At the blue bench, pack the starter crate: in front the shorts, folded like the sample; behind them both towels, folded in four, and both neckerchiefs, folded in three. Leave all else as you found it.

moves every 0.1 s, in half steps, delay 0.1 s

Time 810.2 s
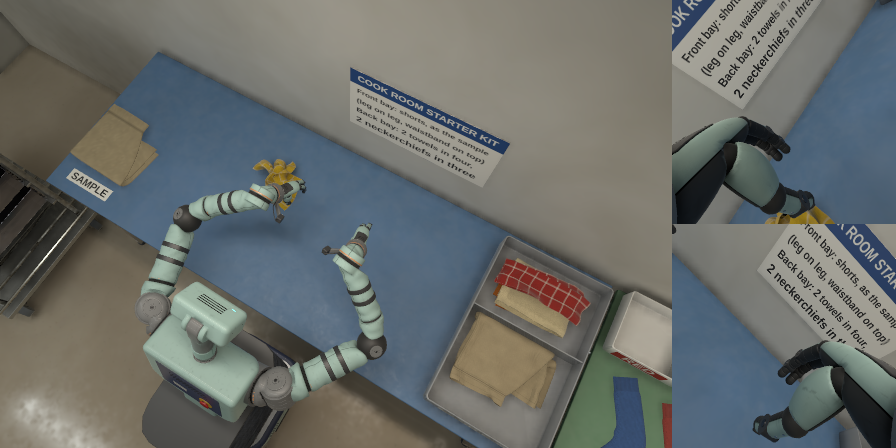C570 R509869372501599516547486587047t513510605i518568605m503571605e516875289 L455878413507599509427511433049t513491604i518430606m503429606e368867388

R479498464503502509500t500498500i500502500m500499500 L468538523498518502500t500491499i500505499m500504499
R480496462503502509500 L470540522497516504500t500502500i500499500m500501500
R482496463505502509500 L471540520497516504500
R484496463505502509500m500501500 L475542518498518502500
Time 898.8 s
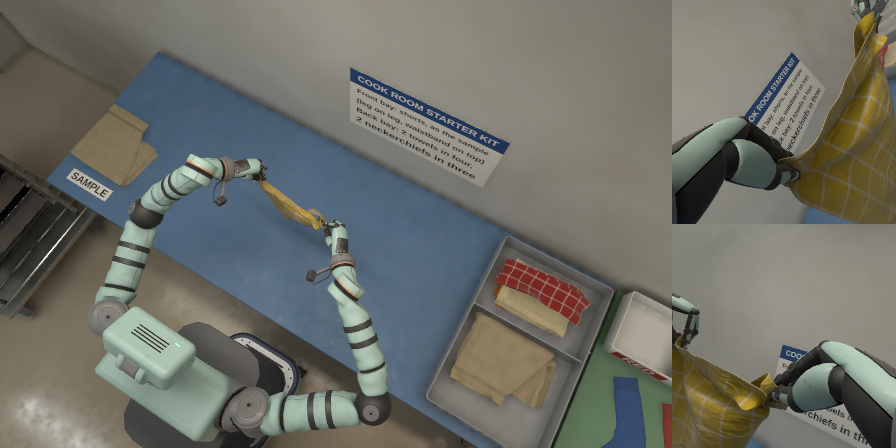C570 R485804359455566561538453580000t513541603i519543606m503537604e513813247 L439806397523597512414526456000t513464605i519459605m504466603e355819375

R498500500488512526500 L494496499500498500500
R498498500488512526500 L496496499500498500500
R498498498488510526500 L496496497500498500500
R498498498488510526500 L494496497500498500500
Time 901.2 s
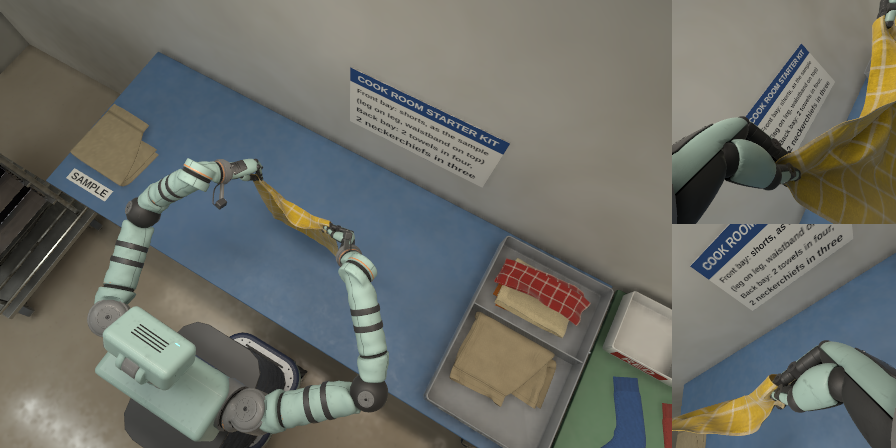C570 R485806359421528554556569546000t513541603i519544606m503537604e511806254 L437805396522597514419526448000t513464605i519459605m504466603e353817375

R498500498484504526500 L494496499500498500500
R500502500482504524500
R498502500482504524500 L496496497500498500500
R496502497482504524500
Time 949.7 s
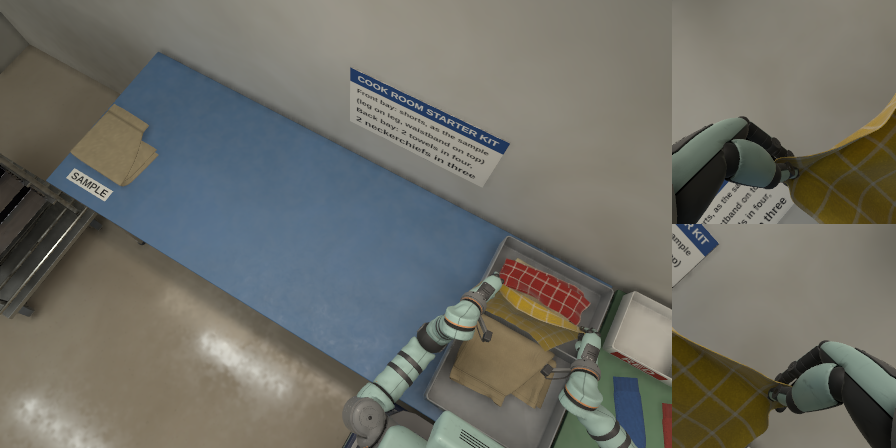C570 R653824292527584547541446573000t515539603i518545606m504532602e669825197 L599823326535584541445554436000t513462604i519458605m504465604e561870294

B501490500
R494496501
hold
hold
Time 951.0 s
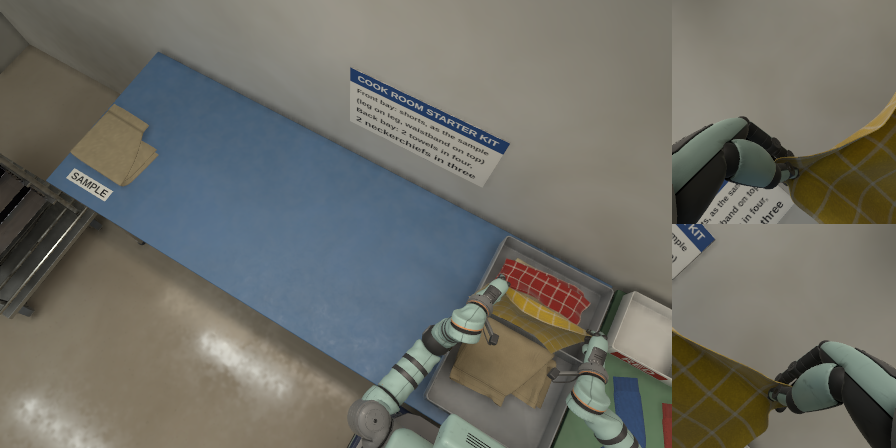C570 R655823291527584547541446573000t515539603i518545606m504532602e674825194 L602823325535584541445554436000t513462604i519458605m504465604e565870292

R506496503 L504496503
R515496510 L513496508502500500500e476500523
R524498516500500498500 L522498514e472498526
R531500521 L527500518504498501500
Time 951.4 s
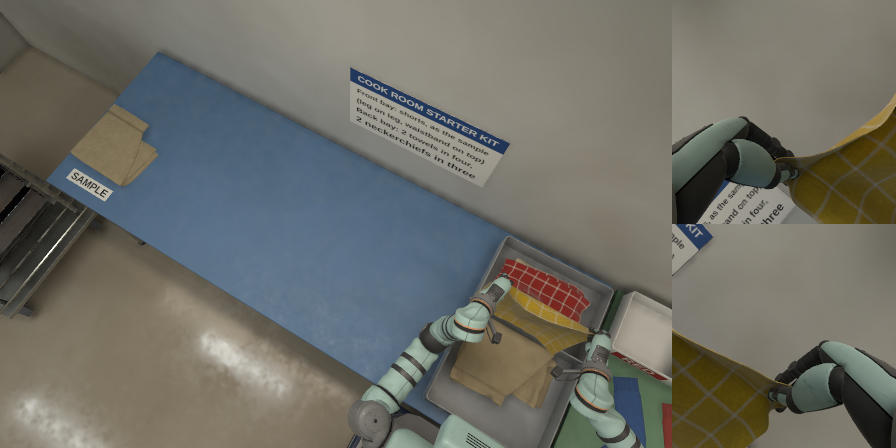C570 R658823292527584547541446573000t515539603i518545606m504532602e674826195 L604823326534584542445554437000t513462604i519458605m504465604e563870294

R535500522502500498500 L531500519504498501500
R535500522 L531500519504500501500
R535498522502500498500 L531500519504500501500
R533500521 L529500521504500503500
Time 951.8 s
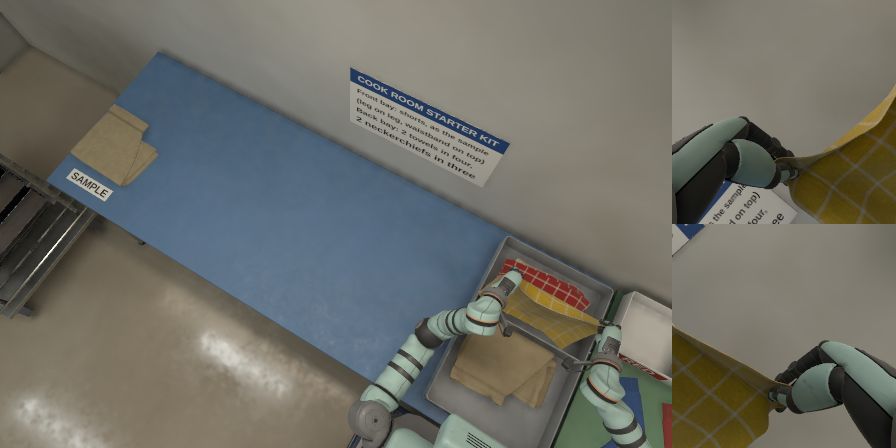C570 R666824298528583548540445573000t515539603i518545606m504532602e675828197 L612824331533583545445555437000t513462604i519458605m504465604e560868297

R531502521502500498500 L529500521504500503500
R533502523 L529502521504500501500
R530502525 L529504523504500501500
R530502525502500498500 L529502523504500501500
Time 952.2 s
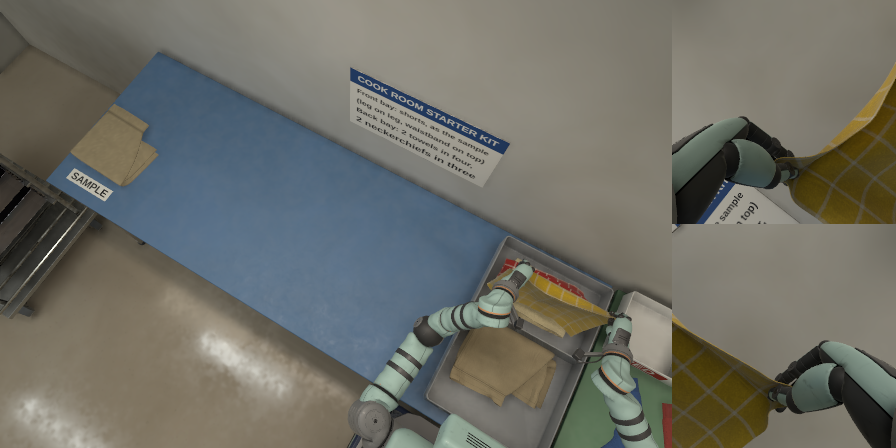C570 R674825303528583549540444573000t515539603i518545606m504532602e676831199 L619825336530583547444555439000t513462604i519458605m504465604e558866298

R529502525 L527502524504500499500
R529502525503500496500 L527504524504498499500
R529506525 L525506524504500499500
R529508525505500497500 L525508524504500499500
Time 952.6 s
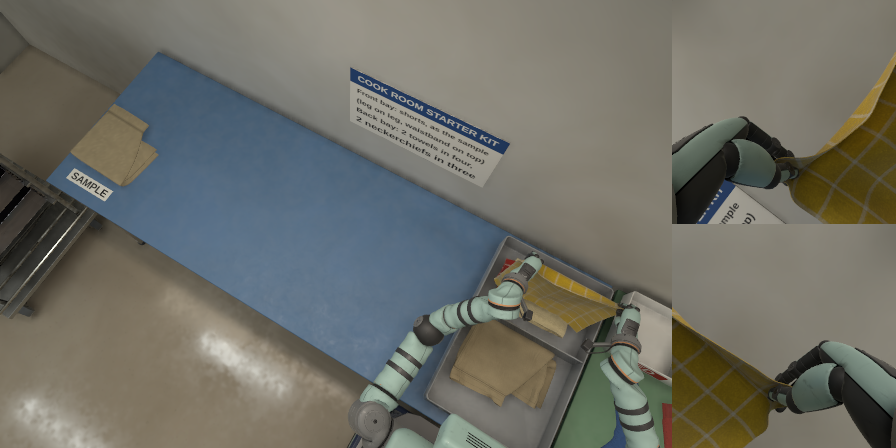C570 R682826309529582550539443572000t515539603i518545606m504532602e675833203 L626826342530582549444557440000t513462604i519458605m504465604e558863298

R527510524 L524510526504500499500
R527514524504502499500 L527512524505500497500
R526514526e493510519 L527516524
R525516524503500496500 L522516526503500496500
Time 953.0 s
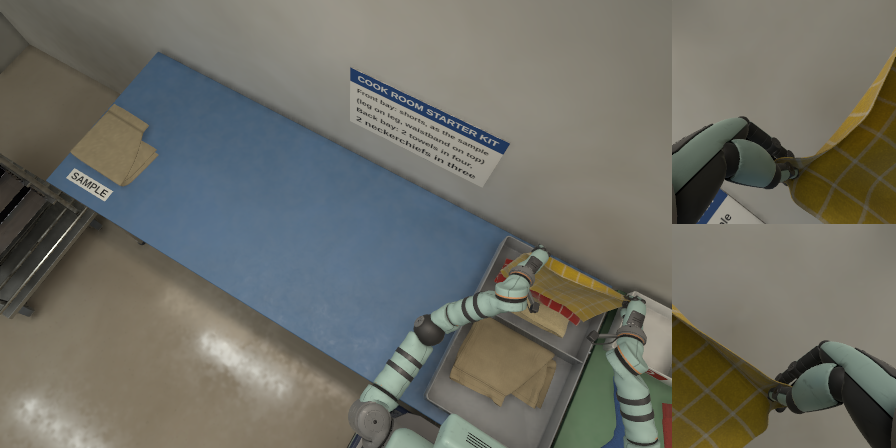C570 R688830315530580551539440570000t515539604i518545606m504532602e675836207 L633829349530580552445559441000t513462604i519458605m504465604e558862298

R517512519503500496500 L517512521
R512508514502500498500 L512508514502502498500
hold
hold
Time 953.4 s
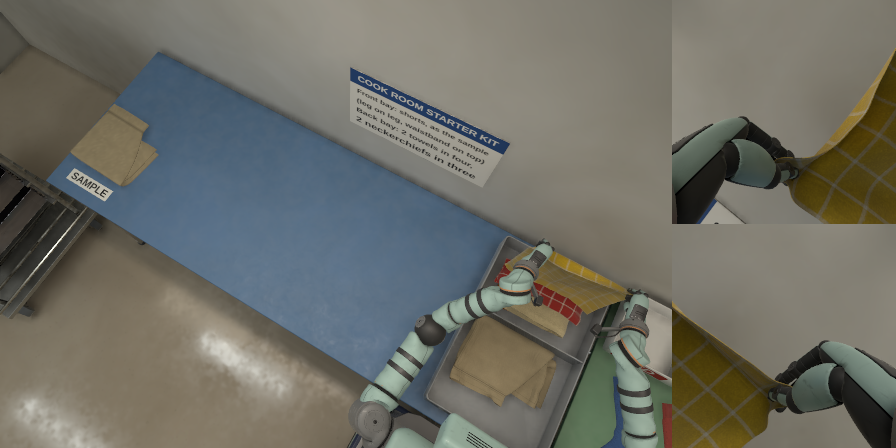C570 R693833320531579552537439570000t515539604i518545606m504532602e674838210 L637833353531579553445560443000t513462604i519458605m504465604e558861298

hold
R496496497502500500500 L496498497
hold
hold
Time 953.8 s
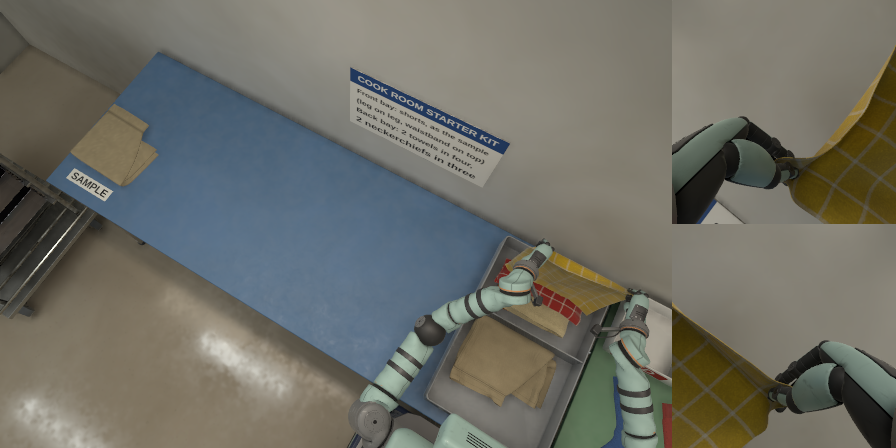C570 R693833320531579553537438569000t515539604i518545606m504532602e674838210 L637833353532579553445561443000t513462604i519458605m504465604e558861298

hold
hold
hold
hold
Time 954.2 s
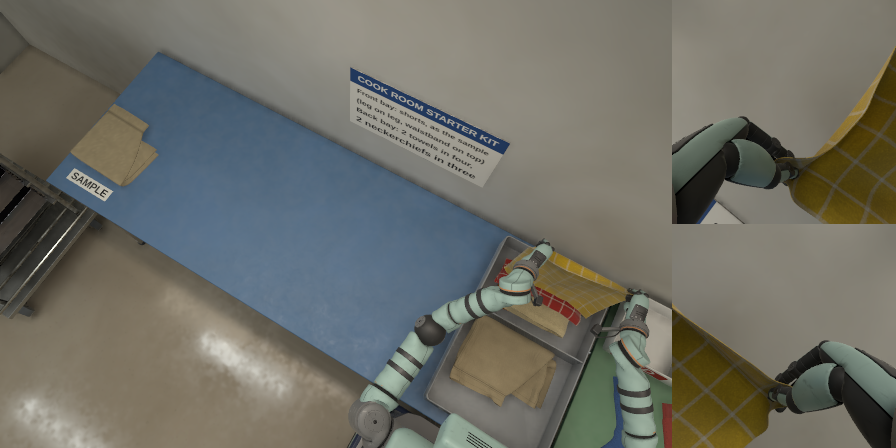C570 R693833320531579553538438569000t515539604i518545606m504532602e674838210 L637833353532579553445561443000t513462604i519458605m504465604e558861298

hold
hold
hold
hold
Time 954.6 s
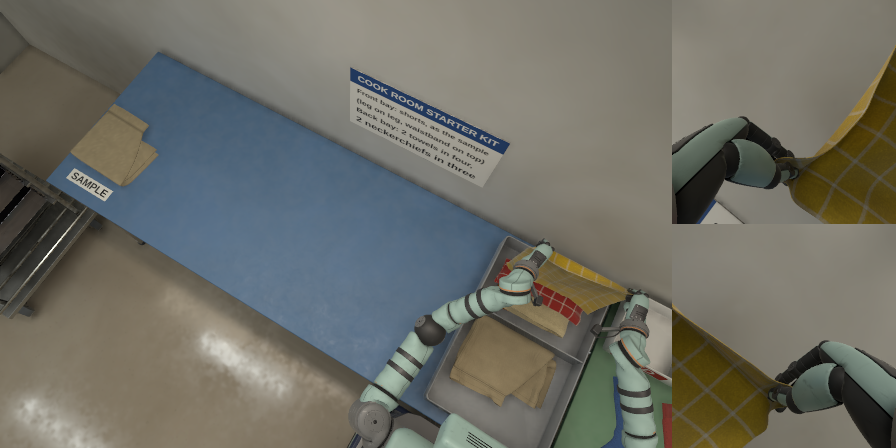C570 R693833320531579553538438569000t515539604i518545606m504532602e674838210 L637833353532579553445561443000t513462604i519458605m504465604e558861298

hold
hold
hold
hold
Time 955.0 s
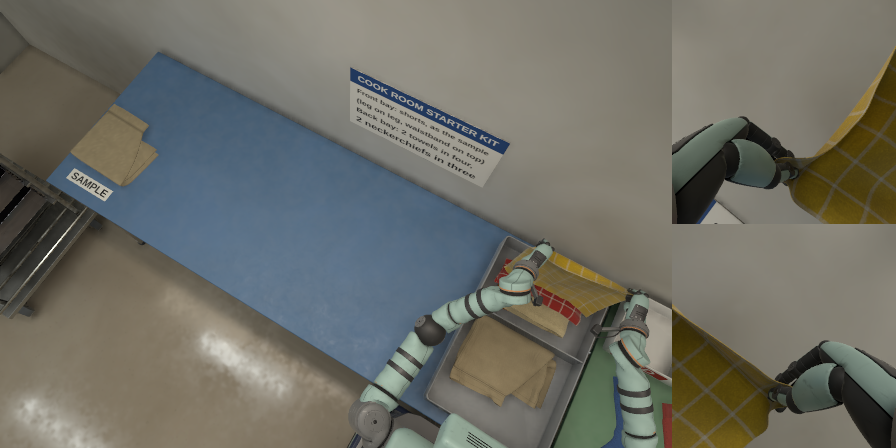C570 R693833320531579553538438569000t515539604i518545606m504532602e674838210 L637833353532579553445561443000t513462604i519458605m504465604e558861298

hold
hold
hold
hold
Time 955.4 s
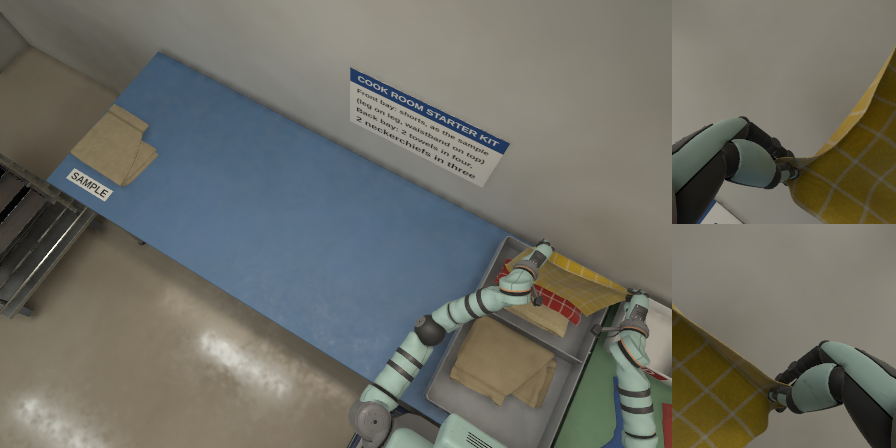C570 R693833320531579553538438569000t515539604i518545606m504532602e674838210 L637833353532579553445561443000t513462604i519458605m504465604e558861298

hold
hold
R496504499 L496504497
R496514499 L496514497
R496520497 L496522497
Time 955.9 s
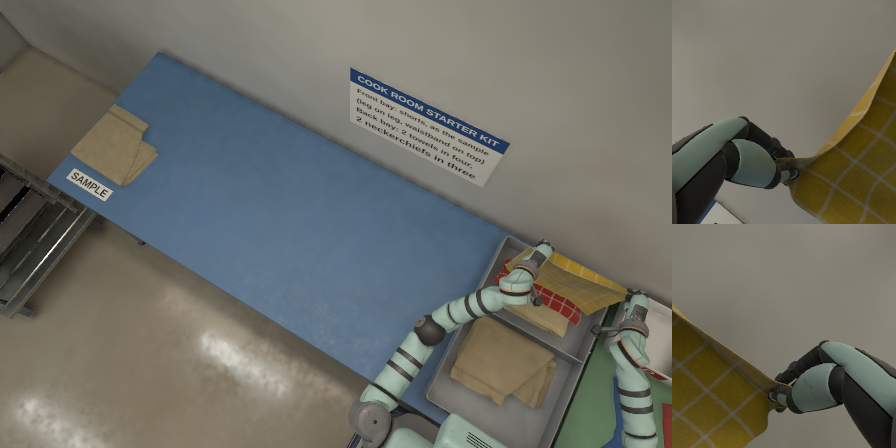C570 R693833320531579553538438569000t515539604i518545606m504532602e674839210 L637833353532579553445561443000t513462604i519458605m504465604e558862298

R497524495 L496524497
R492520489498500502500 L491522491498500502500
R489514482496500501500 L487514482496500501500
R484512475493500503500 L482512475495500503500
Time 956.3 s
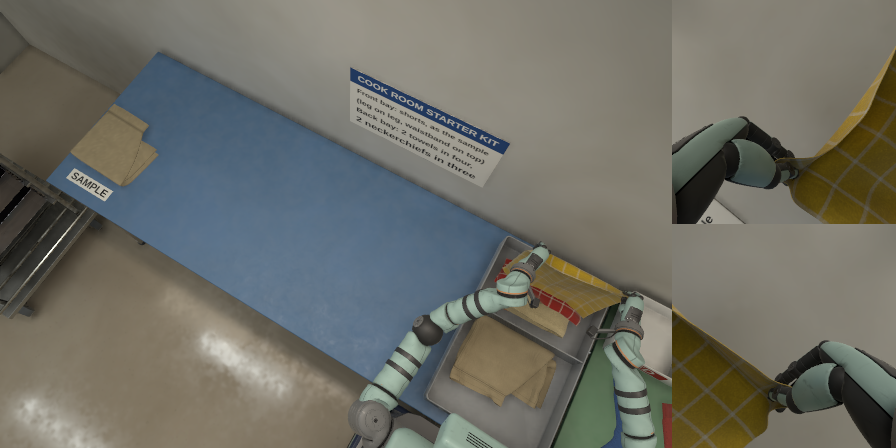C570 R692839319531580552538439570000t515539604i518545606m504532602e677841207 L636839352531580552444560442000t513462604i519458605m504465604e557869299

R480512471493500503500 L480510471495500503500e496518501
R480512473493500503500 L482512473493500503500e496516501
R483514477493500505500 L483516477491500505500
R485518479493500505500 L485520479491500505500
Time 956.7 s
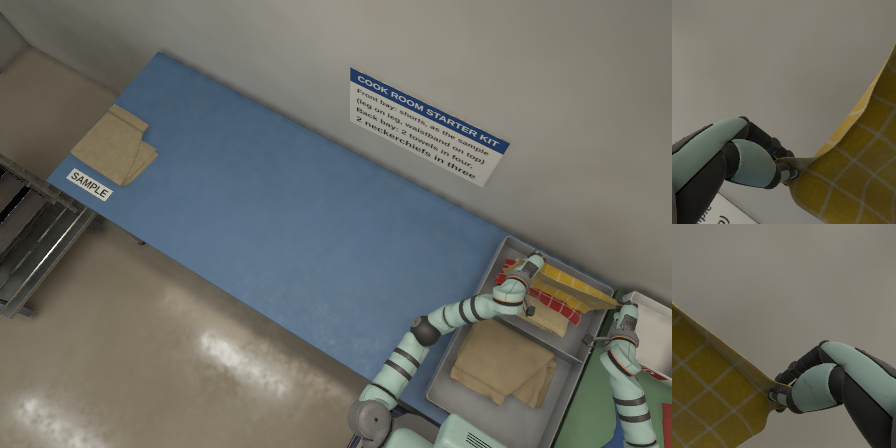C570 R689842313529582549539443572000t515539603i518545606m504532602e678841204 L633842347530582549443557440000t513462604i519458605m504465604e557872299

R487518480491500505500 L485518479493500505500
R487520480491500505500 L487518480493498505500
R485520481493500505500 L487520480491500505500
R487520480493500505500 L485520479491500505500
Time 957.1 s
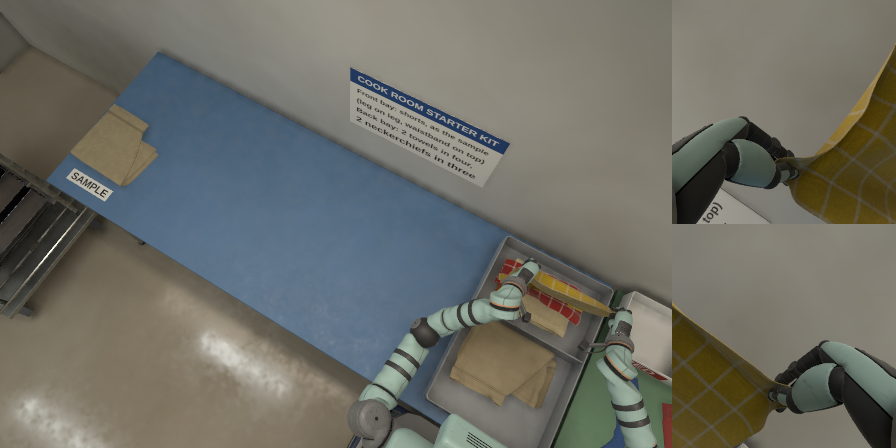C570 R686847309526586544541449575000t515539603i518545606m504532602e679841201 L630847342526586544442551437000t513461604i519458605m504464604e557876298

R487520482491500505500 L485522481493500505500
R485520481491500505500 L487522482493500505500
R485520481493500505500 L487520482491500505500
R487520482493500503500 L487518482493500505500
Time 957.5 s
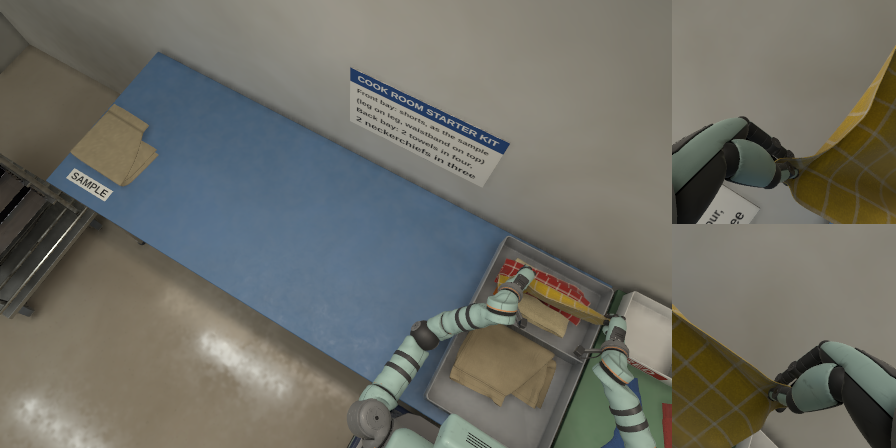C570 R684853305523589539543455578000t515539603i518545606m504532602e680842198 L628853338524589539440545434000t513461604i519458606m504464604e558881297

R487520482491500503500 L487520480493500505500
R487520480493500505500 L487522482493498505500e491514503
R487520480493500505500 L487520482493498503500e482510509
R487520482493500503500 L485522481493500503500e489512504
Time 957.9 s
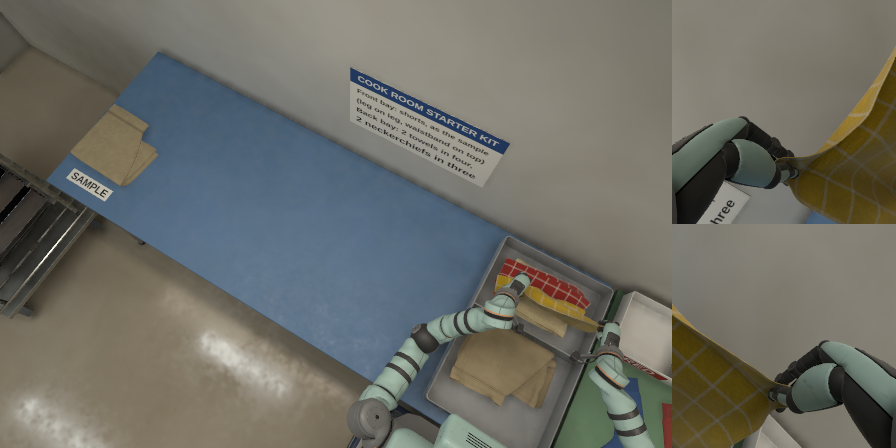C570 R681858301520592535544460580000t515539603i518545606m504532602e681842195 L626858334521592535439540432000t513461604i519458606m504464604e558885295

R486520484493500503500 L487520482493500505500
R488516486493500503500 L490516486493500503500
R492510489 L492510489495500503500
R495504495498500502500 L493504493
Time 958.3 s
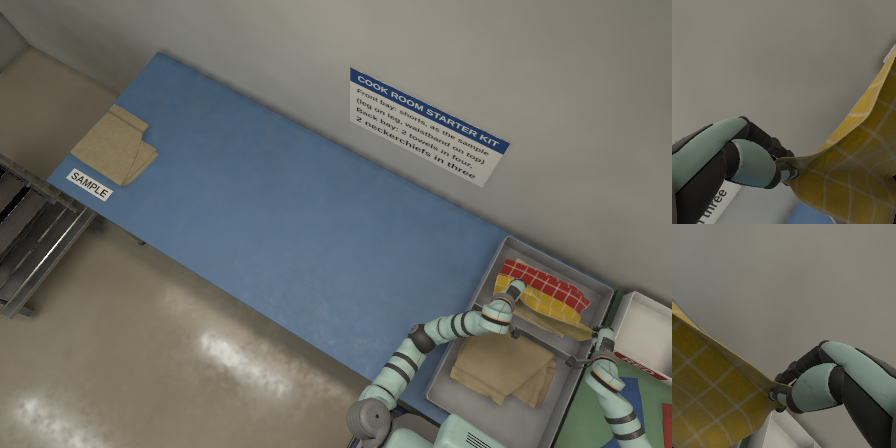C570 R679864297518594530545465582000t515539603i518545606m504532602e682843193 L623864330518594530438534430000t513461604i519458606m504464604e557889295

hold
hold
hold
R496496497
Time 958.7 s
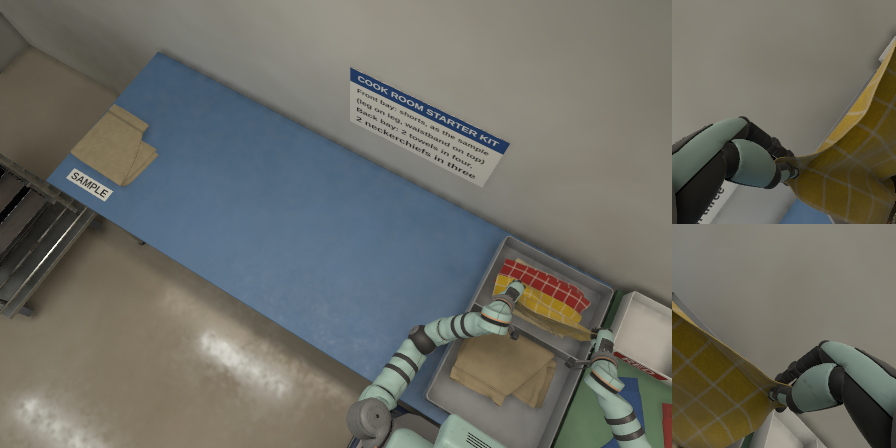C570 R679864296517594530545466582000t515539603i518545606m504532602e682843193 L623864330517594530437534430000t513461604i519458606m504464604e557889295

hold
hold
R496496499
L496498499
R500502502500500498500 L497502504
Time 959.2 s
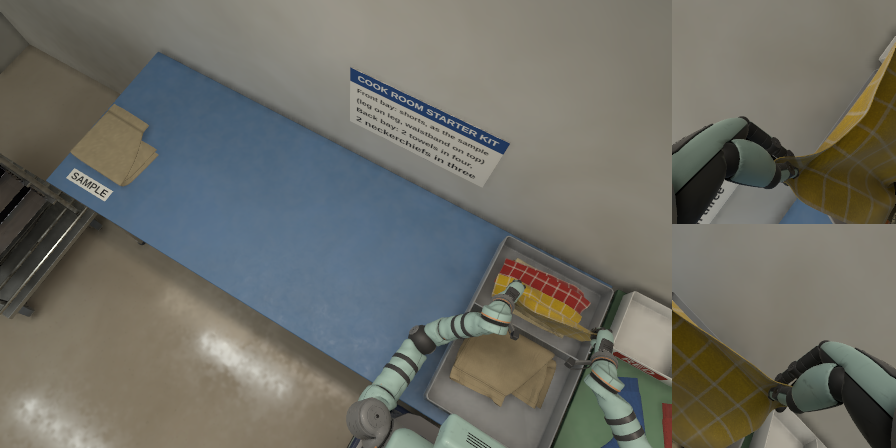C570 R679864296517594530545466582000t515539603i518545606m504532602e682843193 L623864330517594530437534430000t513461604i519458606m504464604e557889294

R501508506502500498500 L501508506502500498500
R504514513505500497500 L504514511505500497500
R508518515505500497500 L508518515505500497500
R509518518505500497500 L509518520505500497500
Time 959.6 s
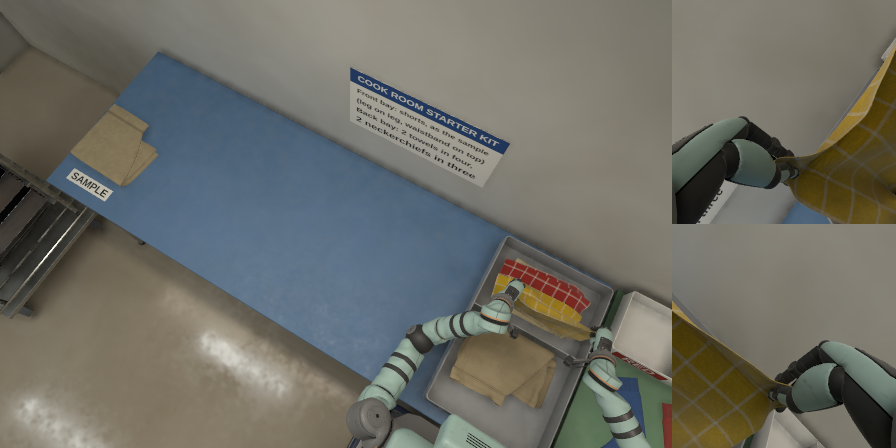C570 R680867299519593532545463582000t515539603i518545606m504532602e683845194 L624867332519593532438536430000t513461604i519458606m504464604e555891295

R509514520 L509516520505500497500
R511512522504500499500 L509514522
R511512522505500497500e497510518 L511512522502500498500
R513512522505500497500 L513512522505500497500
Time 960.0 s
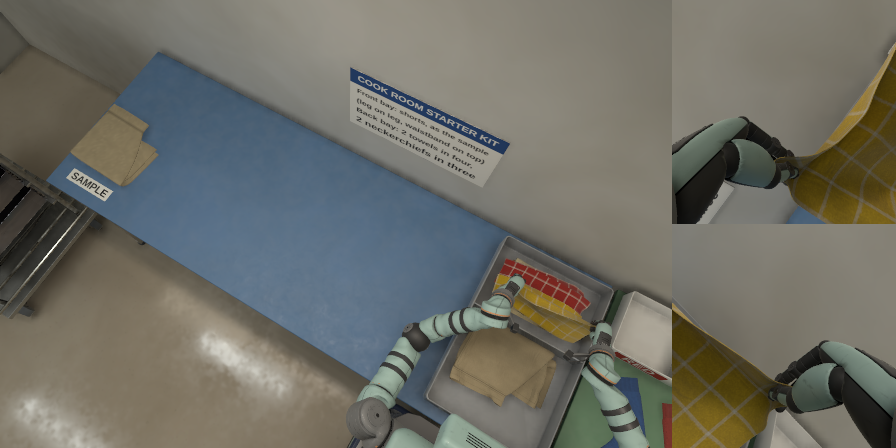C570 R683872304520592535544460580000t515539603i518545606m504532602e682848197 L628871338520592534439539431000t513461604i519458606m504464604e552892297

R511512522 L511512522505500497500
R511512522503500496500 L511512522505500497500
R512510524505500497500 L511510522
R513510522505502497500 L510510524504500499500
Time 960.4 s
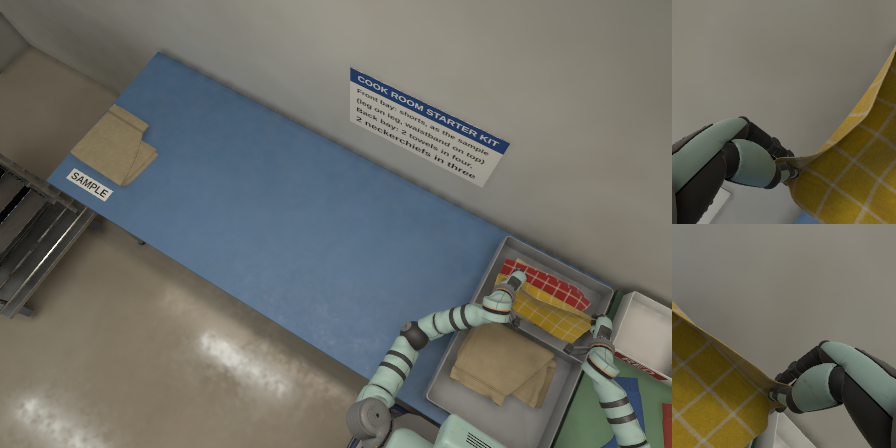C570 R686875309522591536543458580000t515539603i518545606m504532602e682850200 L631874342522590537439542433000t513461604i519458606m504464604e551892298

R511510522505500497500 L513510522505500497500
R511510522505500497500 L511510522505500497500
R513510522504500499500 L511510522505500497500
R513510522504500499500 L511512522
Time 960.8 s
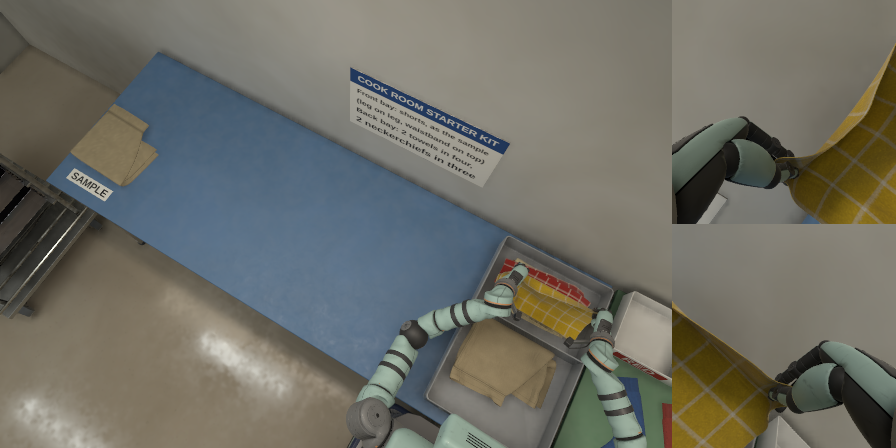C570 R690878315523589539542454578000t515539603i518545606m504532602e681854205 L634878349523589540440546434000t513461604i519458606m504464604e550890299

R513510522505500497500 L513510522505500497500
R511512522505500497500 L513510522505500497500
R511512522505500497500 L511512522505500497500
R511512522505500497500 L511512522505500497500
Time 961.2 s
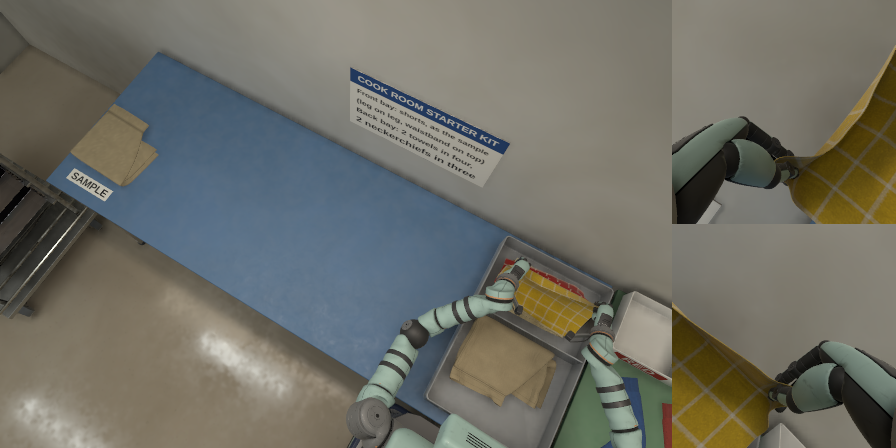C570 R693881320525587542542452577000t515539603i518545606m504532602e680856208 L637881353525587542441548435000t513461604i519458605m504464604e551889299

R511512522505500497500 L509512520
R509514520 L509514518503500496500
R509516518504500499500 L509516518
R509516518 L509518518502500498500
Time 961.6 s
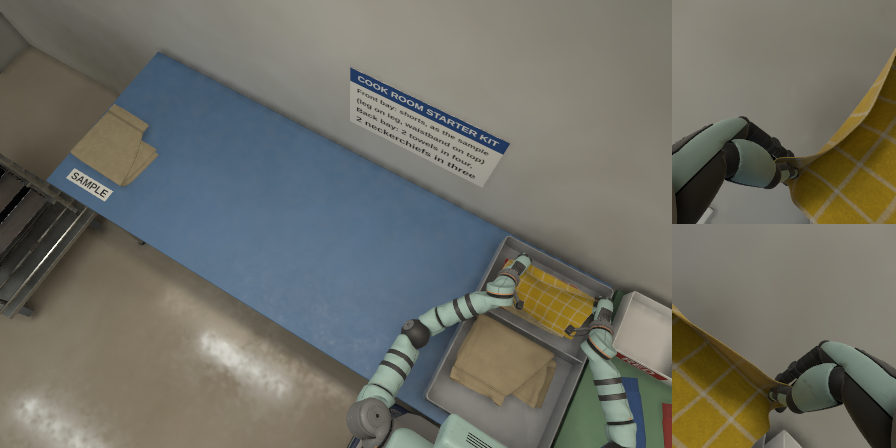C570 R696885325526586544541449576000t515539603i518545606m504532602e678859213 L640885358526586544442551436000t513461604i519458605m504464604e551888299

R507518517502500498500e486512524 L509516518504500499500
R506514513e487508518 L506512513
R503508509502500498500 L503510509
hold
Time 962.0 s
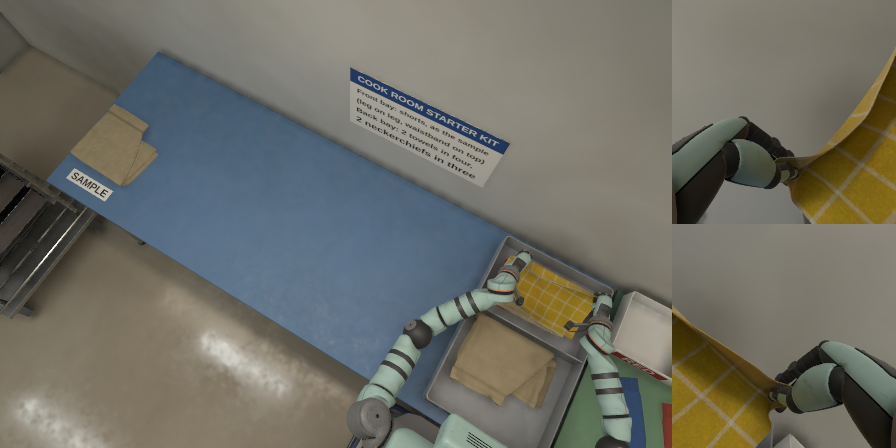C570 R698889329527585545540448575000t515539603i518545606m504532602e676862216 L643889362527585546442552437000t513461604i519458605m504464604e553887298

R498498498
hold
hold
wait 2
R495500495 L495500495
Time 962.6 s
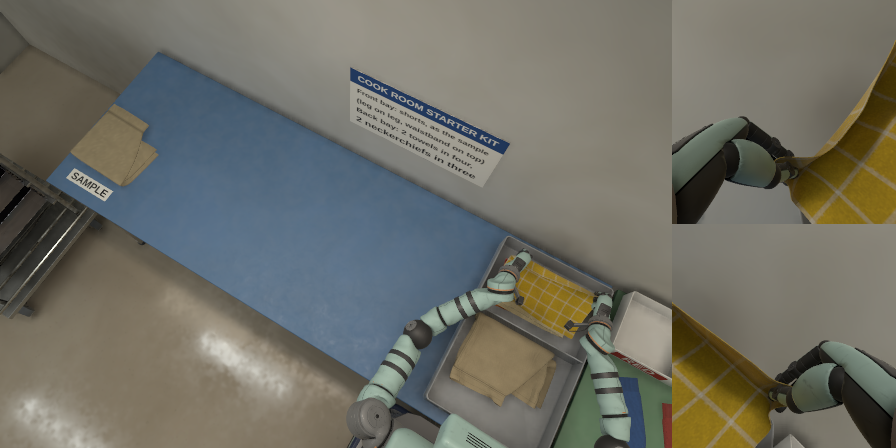C570 R699889329527585546540447575000t515539603i518545606m504532602e676862217 L643889363527585546442552437000t513461604i519458605m504464604e553887298

R491506491 L491506491
R490510486 L490510486
R489512482 L489512482
R487514480 L487516480
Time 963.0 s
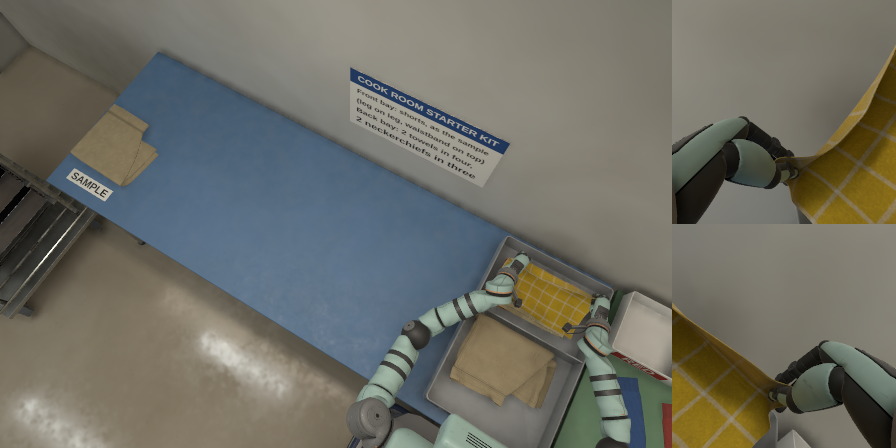C570 R697891327527585546540447575000t515539603i518545606m504532602e677864215 L641891361527585546442552437000t513461604i519458605m504464604e552889298

R487514482 L487514480
R487514482 L487512482
R487512480 L485512481
R485510479 L485512479
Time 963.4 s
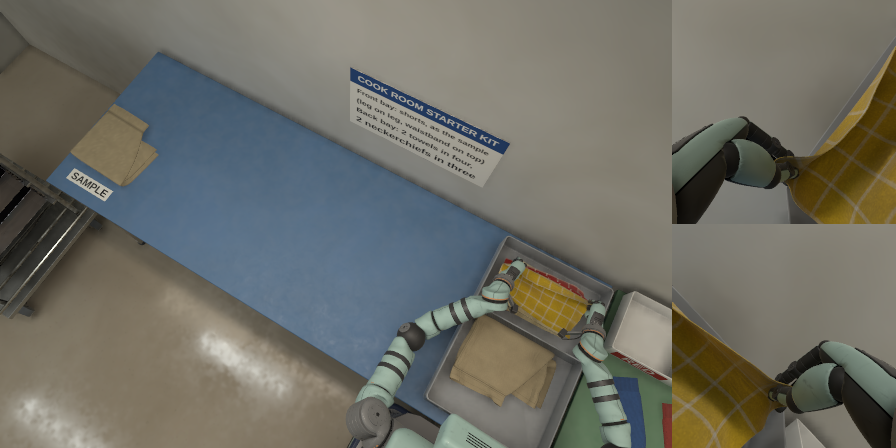C570 R695895323527585546540447575000t515539603i518545606m504532602e679866212 L639895357527585546442552437000t513461604i519458605m504464604e549895297

R485510479 L487510480e486516502
R487508480 L487510480e486516502
R487510480 L485510479e488518496
R485508479 L485510479
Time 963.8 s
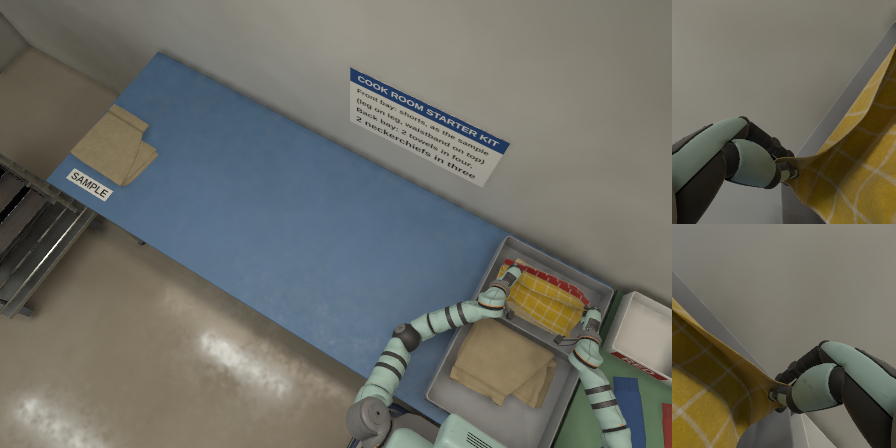C570 R693898319527585546540447575000t515539603i518545606m504532602e681868208 L636898352527585546442552437000t513461604i519458605m504464604e545900297

R485508477 L485508477
R485510477 L485510477
R485508479e504502490 L487508478
R485508479e504500490 L485508477
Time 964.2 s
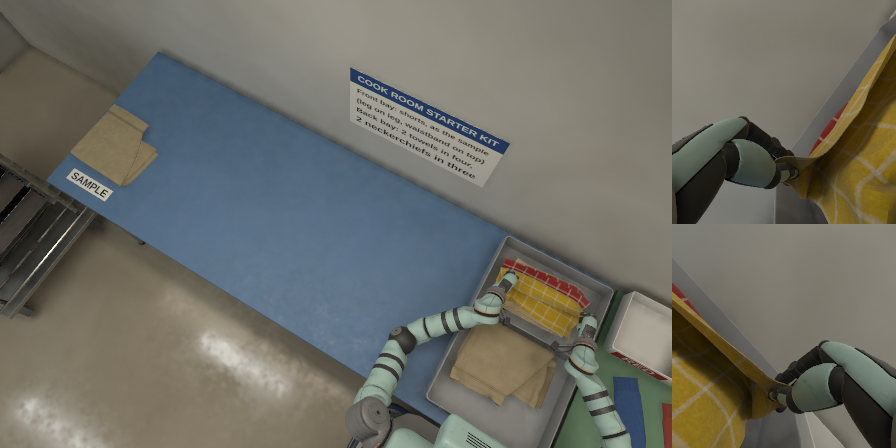C570 R690901315527585546540447575000t515539603i518545606m504532602e683869204 L634901348527585546442552437000t513461604i519458605m504464604e543905296

R483506477 L485506477
R484506475 L485506477
R485504477 L485504477
R489502482 L487504482
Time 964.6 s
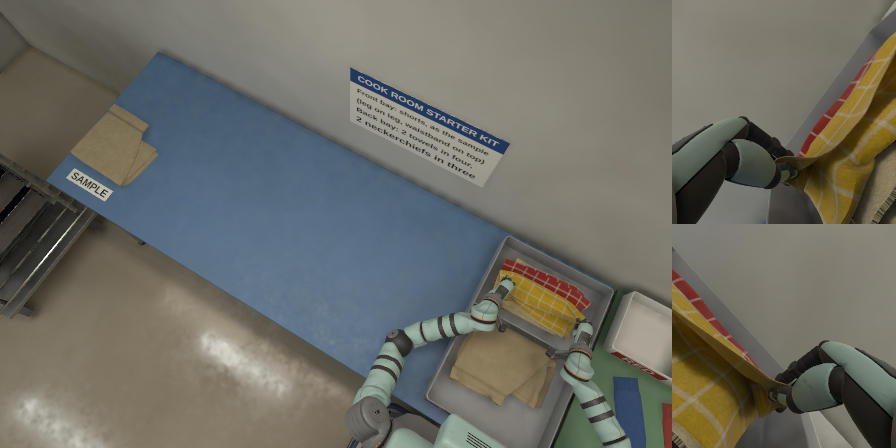C570 R687903310527585546540447575000t515539603i518545606m504532602e684869200 L631903343527585546442552437000t513461604i519458605m504464604e540909294

R490502486 L490502486
L493500493
hold
hold
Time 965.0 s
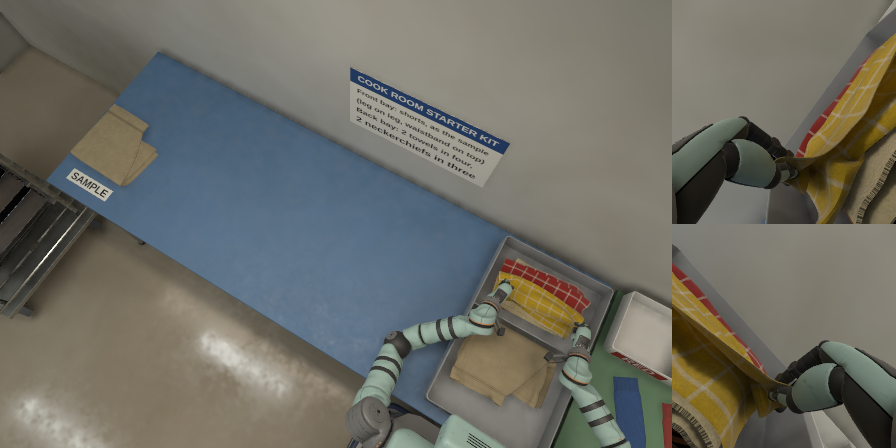C570 R686904307527585546540447575000t515539603i518545606m504532602e684870198 L630903341527585546442552437000t513461604i519458605m504464604e539911293

L494496499500500500500
L496498501
hold
hold
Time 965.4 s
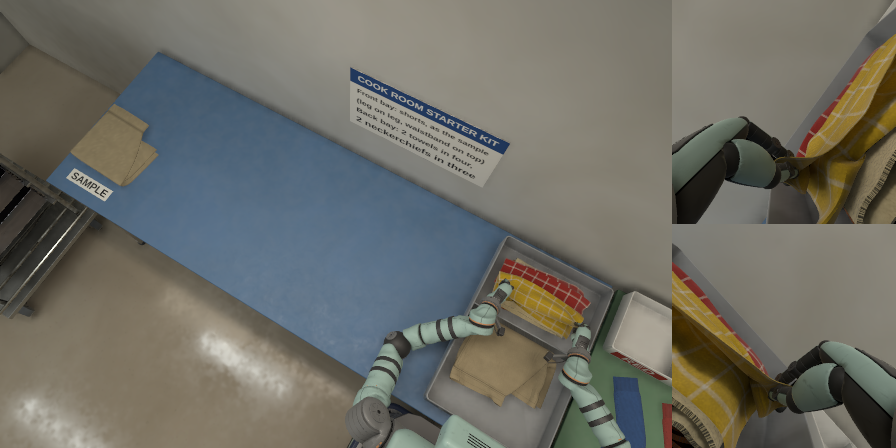C570 R686905307527585546540447575000t515539603i518545606m504532602e684870198 L630903341527585546442553437000t513461604i519458605m504464604e539911293

hold
Le496490510
L498496500e491482517
L498492500e489476520
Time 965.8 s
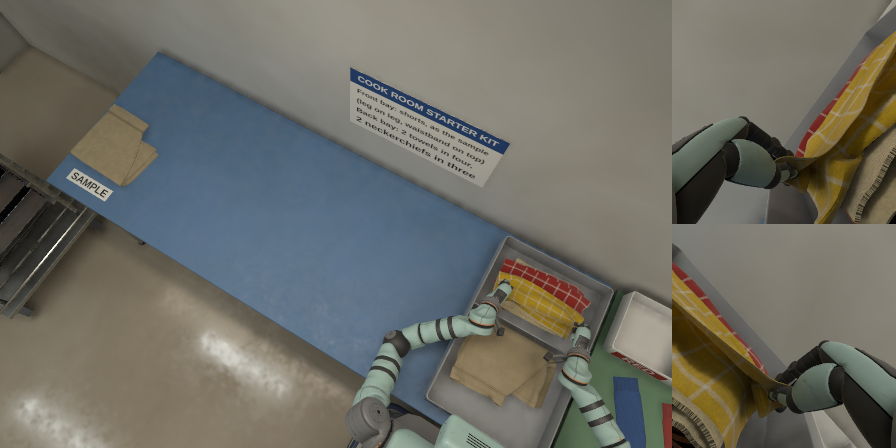C570 R685904308527585545540447575000t515539603i518545606m504532602e684870198 L630903341527585546442552437000t513461604i519458605m504464604e538911294

L496496497e490482515
hold
hold
L498498500
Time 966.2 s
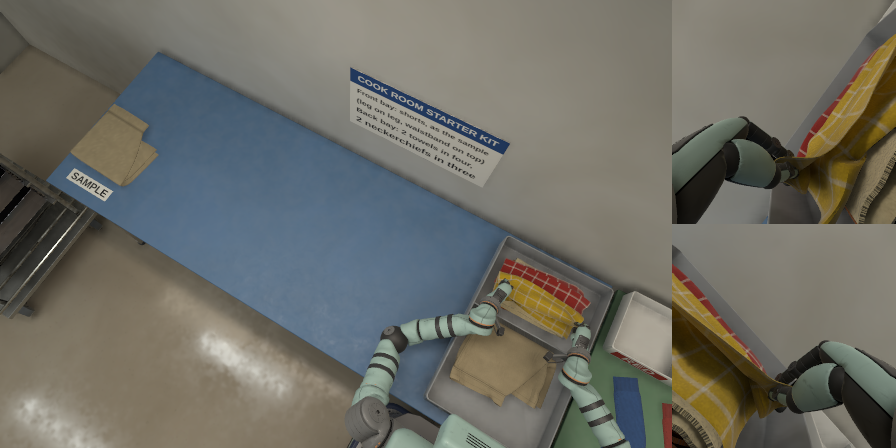C570 R685904307527585546540447575000t515539603i518545606m504532602e684870198 L630903341527585546442553437000t513461604i519458605m504464604e536908297

hold
Rt502525485i497478489m500499499 L496496497t504473484i496521488m501505496
Rt499502498i499501499m499517504 L496496497t501497497i498502498m499487502
Rt497474502i500524501m499536505 Lt500526502i501478502m499469503
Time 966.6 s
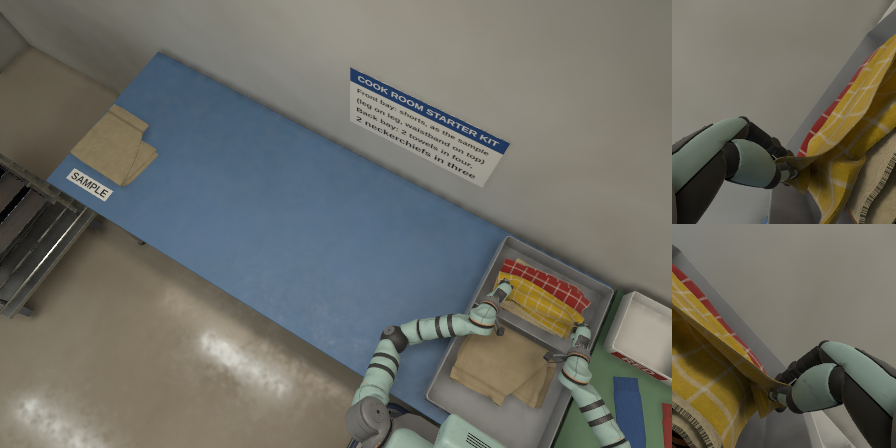C570 R685904308527585546540447575000t515539603i519545606m504532602e684870198 L629903341527585546442552437000t513461604i519458605m503464603e536908297

Rt497462502i500526500m499543504 Lt501533501i501467500m499463503
Rt497460500i499523498m500536500 Lt500540500i499471499m501469501
Rt499479498i499515497m500516498 Lt500522499i498481498m501483498
Rt500493499i499508499 Lt499509499i498493499
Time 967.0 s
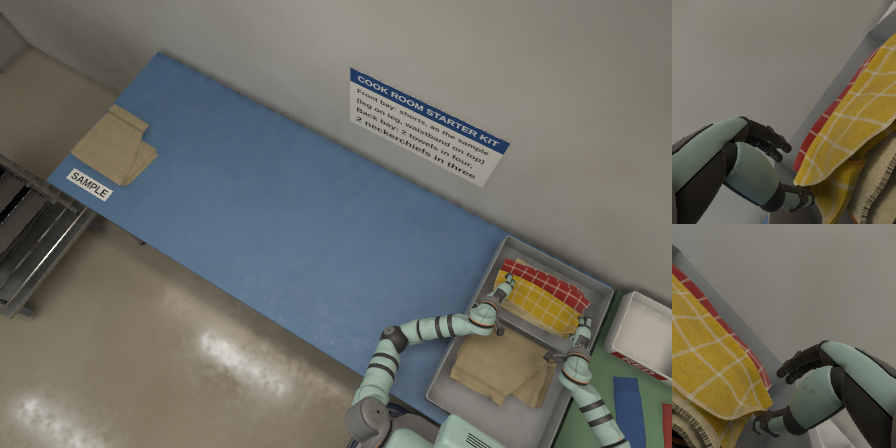C570 R685904308527585546540447575056t513504605i518571606m503575605e684870198 L629903341527585546442552437054t513494605i519427606m503428606e536908297

Rt501500500i500504500
Rt500501500m500499500 Lt500499500
hold
Lm500501500
R498496498
L498496500
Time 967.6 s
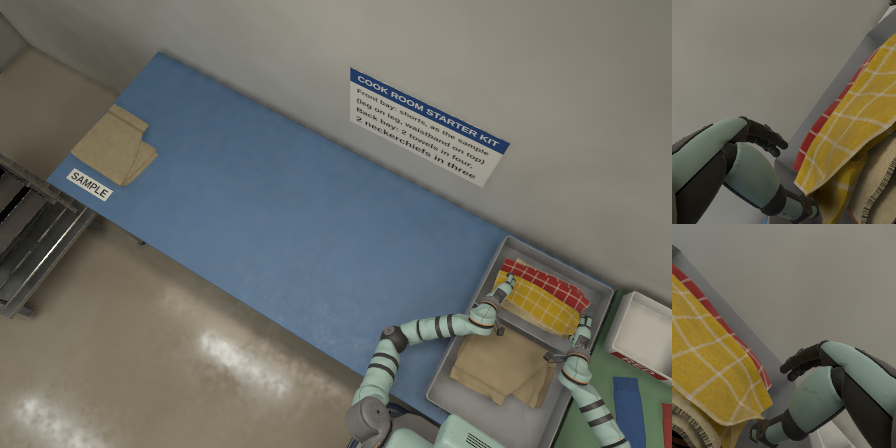C570 R686904308527585546540447575062t513502604i518577606m503576605e684870198 L629903341527585546442552437062t513498605i517423605m503423605e536908297

hold
R496496499 L498496498
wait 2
R498494498
hold
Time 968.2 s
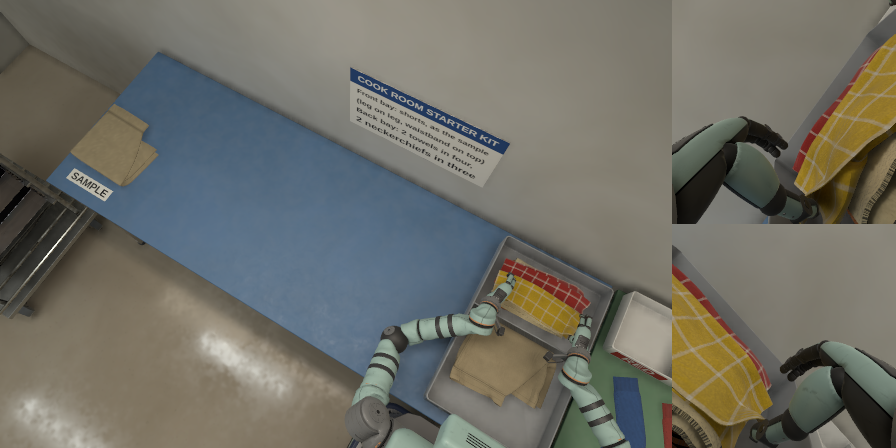C570 R685904307527585546540447575062t513502604i518577606m503576605e684870198 L630902341527585546442552437062t513498605i517423605m503424605e537908297

hold
hold
L496496499
R498496500
L498496500
hold
L498496498
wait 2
R493492491 L491494493
